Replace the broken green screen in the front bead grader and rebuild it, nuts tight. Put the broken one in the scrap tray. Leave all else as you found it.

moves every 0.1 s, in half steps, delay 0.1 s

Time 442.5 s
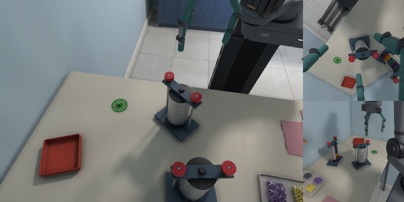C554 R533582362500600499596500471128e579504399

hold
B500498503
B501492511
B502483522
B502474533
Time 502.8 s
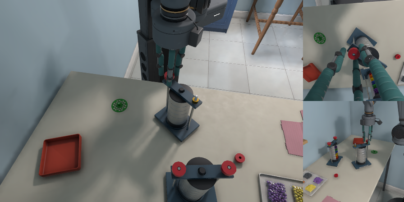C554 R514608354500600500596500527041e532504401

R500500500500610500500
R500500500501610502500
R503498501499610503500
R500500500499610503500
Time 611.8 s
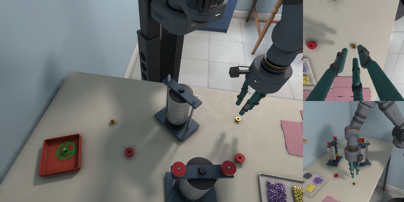C554 R583645345499600501446499584032e568522371

R502538499
R499518498
R498504501499500498500
hold
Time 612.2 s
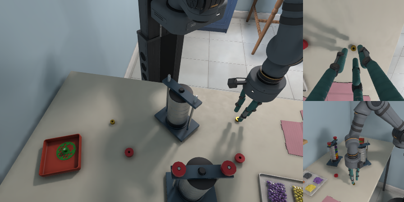C554 R584652345499600500444500583032e570525368

hold
R500512500
R500524500
R500532500
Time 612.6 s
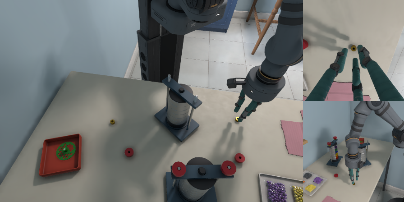C554 R584653345500600500444500583032e571527367

R500532500
R500528500
R500520500
R500512500
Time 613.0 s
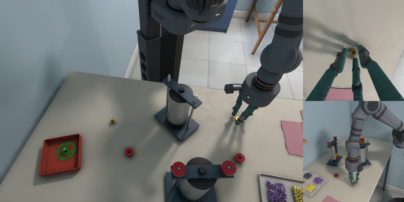C554 R584660345500600500444500583032e572531364

hold
hold
R500500500500500500476
hold
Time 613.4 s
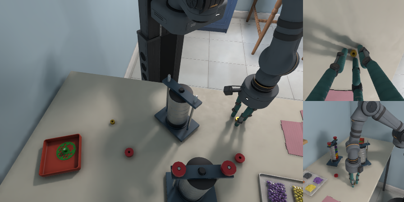C554 R584661345500600500444500583032e573532364

hold
hold
hold
hold
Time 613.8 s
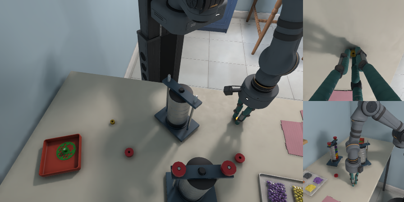C554 R584661345500600500444500583017e573532364

hold
hold
hold
hold
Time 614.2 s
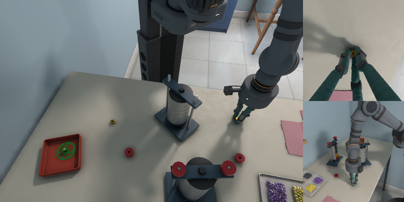C554 R584661345500600500444500583016e573532364

R497486499
R492470497
R476454494
R458442493
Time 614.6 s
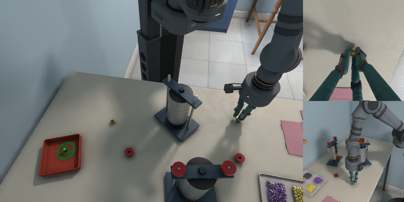C554 R582655345500600499444500583016e569527366

R446428489
R438418486
R435410487
R434406485
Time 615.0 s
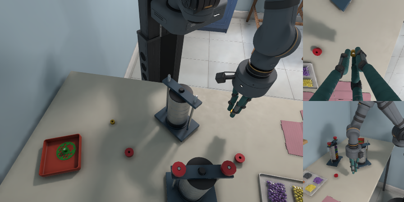C554 R569637342501600499444501583016e555516375

R436406484
R436406484
R436406484
R434406485
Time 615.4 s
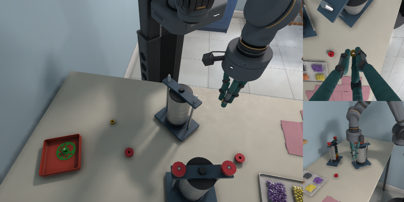C554 R555617338501600499444501583016e542509386

R431410484
R431414482
R436428484
R443444486
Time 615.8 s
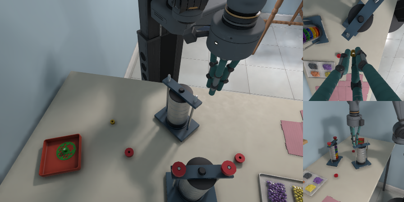C554 R541598335501600500443501582016e533506391

R454468488
R466490490
R478510494501500502500
R490518497
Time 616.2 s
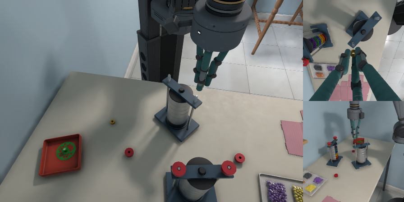C554 R533595333500600500443500582016e529507390

R497514499
hold
hold
hold
R502516499
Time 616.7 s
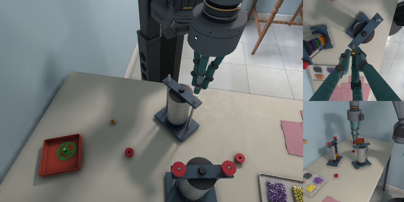C554 R532597333500600500443500582016e529507390

R504530500
R504534500
R503530501
R500522500
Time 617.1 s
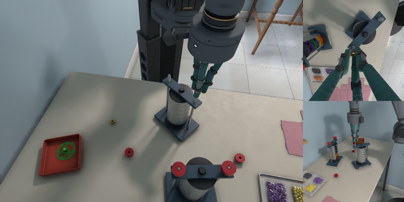C554 R533603333500600500443500582016e530508388

R500516500
R500512500
R500510500
R500506500
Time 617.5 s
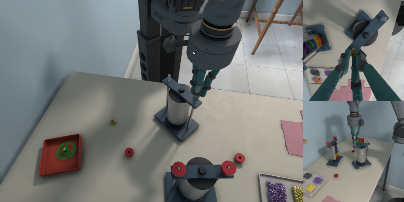C554 R533606333500600500444500583016e530508387

hold
hold
R500506500
R500514500
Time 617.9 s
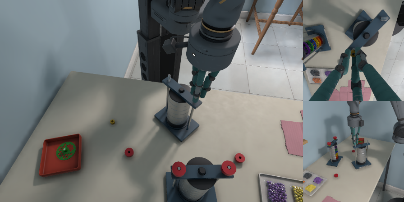C554 R533607333500600500443500582016e530508387

R500518500
R500518500
R500516500
R500514500
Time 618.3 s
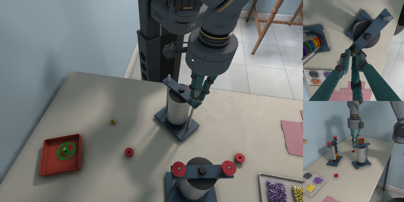C554 R533611333500600500444500583016e530509385

R500508500
hold
hold
R500500500500500500515
hold
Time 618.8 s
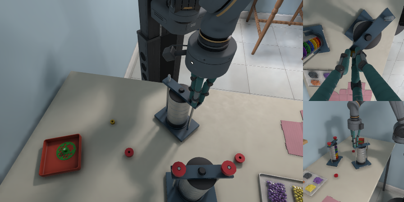C554 R533612333500600500444500583016e530509384

hold
hold
hold
hold
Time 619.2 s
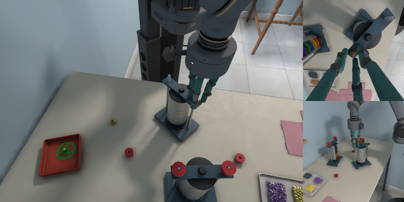C554 R533612333500600500444500583031e530509384

R500492500
R500478500
R498462501500502500500
R496452501500506500500
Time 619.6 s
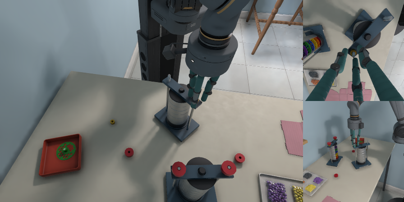C554 R533609333500600500444500583031e530508387

R484458502500512500500
R464474506500516500500
R441496508500524500500
R423518511502532499500
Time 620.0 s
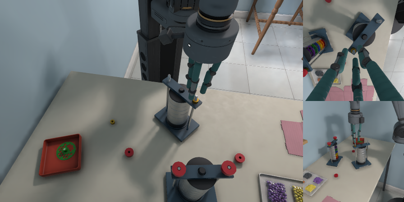C554 R528601334500600499452500588031e526507390

R410538512502538499500
R402552513500542500500
R400560514498544501500
R403564515498544501500
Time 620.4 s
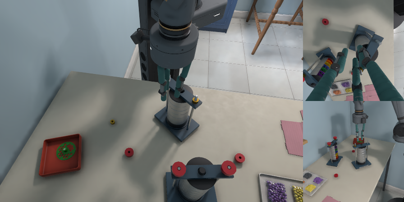C554 R505612337501600500484500599031e516509387

R404566514501544502500
R404566514501544502500
R406568511498544501500
R406568513498544501500
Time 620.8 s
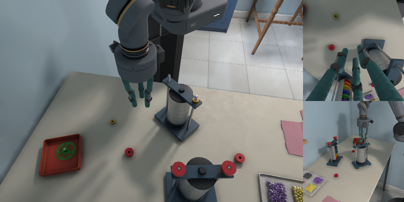C554 R487625339501600501514499599031e502514380

R406570513499544503500
R410572512499544503500
R424568508499540503500
R443564507498534501500
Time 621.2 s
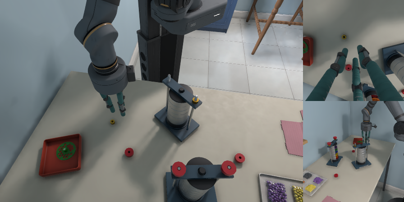C554 R465642342501600501549499587031e487524374

R467554502498524501500
R485540500499514503500
R497524499
R502510499
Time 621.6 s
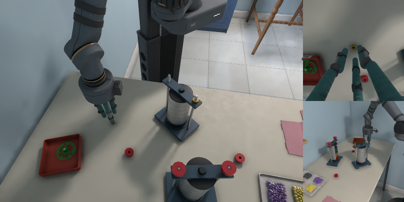C554 R460651343500600500559500581031e482531371

R502502499500500500500
hold
hold
R500510500
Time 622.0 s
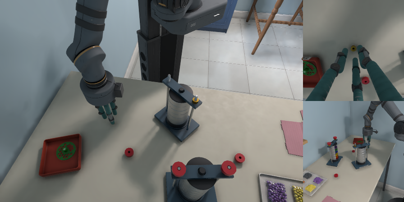C554 R460652343500600500559500581031e482531371

R500522500
R499530498
R499532498
R500528500
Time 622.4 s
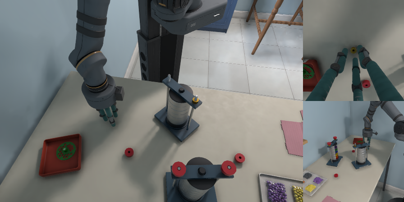C554 R460658343500600500559500581031e480535369

R500522500
R500512500
hold
hold
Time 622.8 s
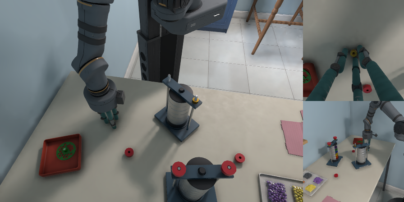C554 R460661343500600500559500581031e479537368

R500500500500500500478
hold
hold
hold
hold
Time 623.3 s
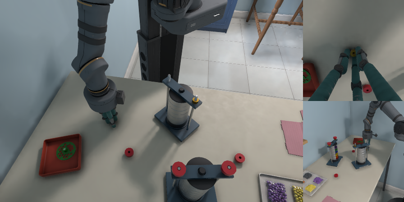C554 R460661343500600500559500581017e479537368

hold
hold
hold
hold
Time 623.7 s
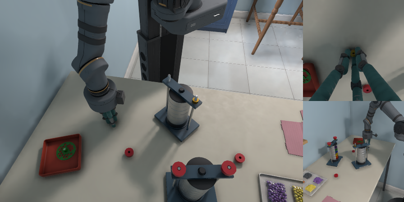C554 R460661343500600500559500581016e479537368

hold
R504486500
R509470501
R524454506
R542442509
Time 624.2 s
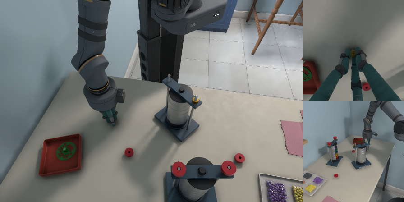C554 R463655343500600500559500581016e482532370

R556428512
R565416513
R568410514
R568408514502500499500
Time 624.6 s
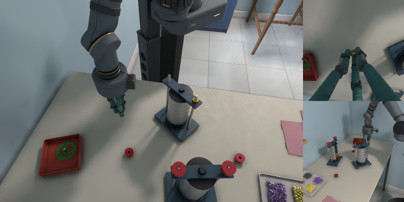C554 R474640345499600499559501581016e496518378

R566408515
R568406514
R568406514
R568408514
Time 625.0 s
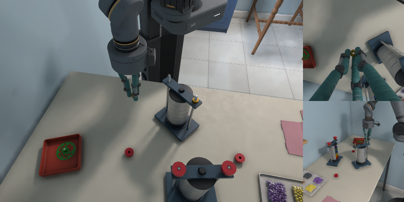C554 R491617349499600499559501581016e512507392

R570410515e563480557
R570414515
R567426512
R560442511
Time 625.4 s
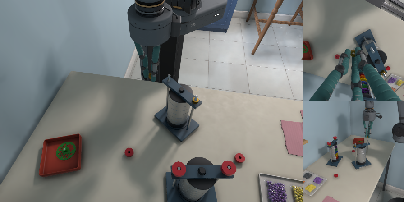C554 R506598352499600499559501581016e525504405

R549466509
R539490506
R525508503
R511518500
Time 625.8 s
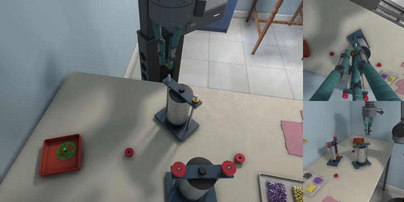C554 R514594354500600500559500581016e529503409

R502514499
hold
hold
R498516501
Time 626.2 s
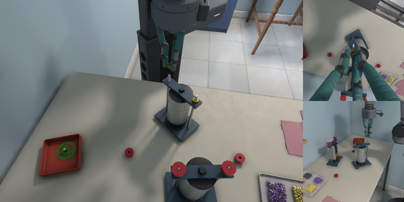C554 R515596354500600500559500581016e529503408

R496532500
R497536499
R499532498
R500522500
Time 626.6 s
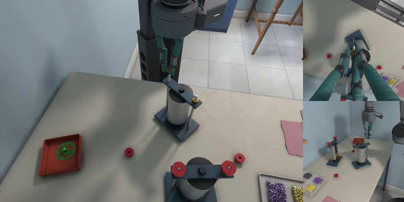C554 R514603354500600500559500581016e528504405

R500514500
R500510500
R500510500
R500506500
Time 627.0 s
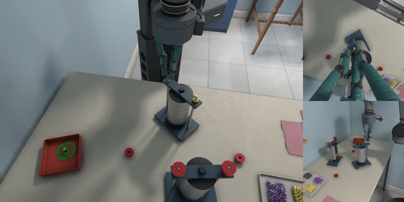C554 R514606354500600500559500581016e528504404

R500502500
hold
hold
R500506500
R500514500
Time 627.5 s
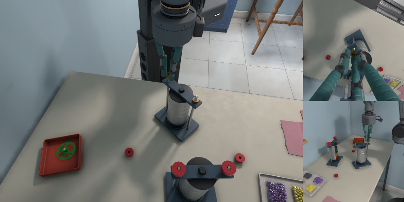C554 R514607354500600500559500581016e528504403

R500518500
R500518500
R500516500
R500514500
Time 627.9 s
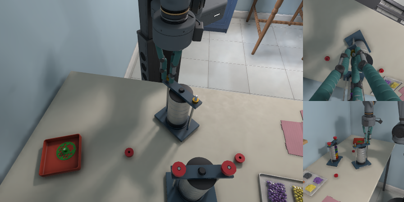C554 R514611354500600500559500581016e527504401

hold
hold
hold
R500502500500500500515
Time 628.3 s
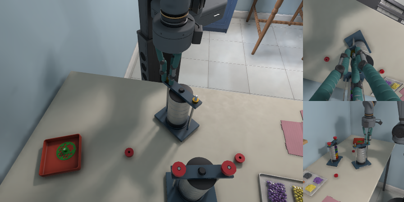C554 R514612354500600500559500581016e527504401

hold
hold
hold
hold
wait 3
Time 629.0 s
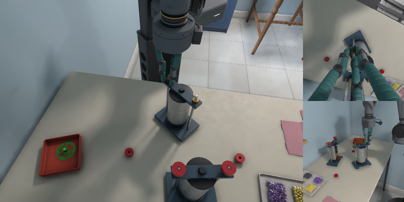C554 R514612354500600500559500581031e527504401

R499498498
R499486498
R500470500
R504456500500498500500
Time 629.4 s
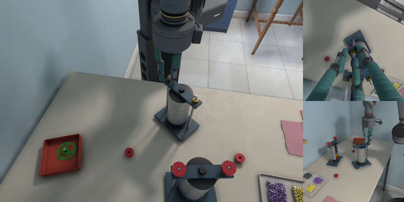C554 R514609354500600500559500581031e527504403

R509450494500494500500
R524458480500488500500
R544470464500482500503
R565484447501476502503
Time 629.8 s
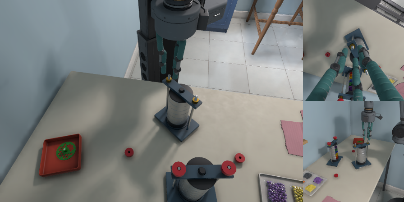C554 R518600351500600499554501584031e530504404

R582494436501470502504
R590506428500468500500
R594512427499468498500
R592520427499468498500
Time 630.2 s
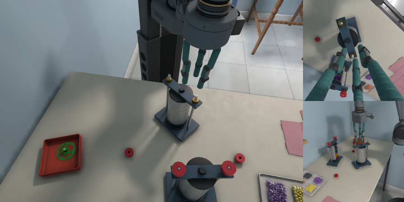C554 R536600337499600500534500594035e537507390

R592526427499468498504
R590534428497468499500
R586544430497468499500
R580558434497468499500
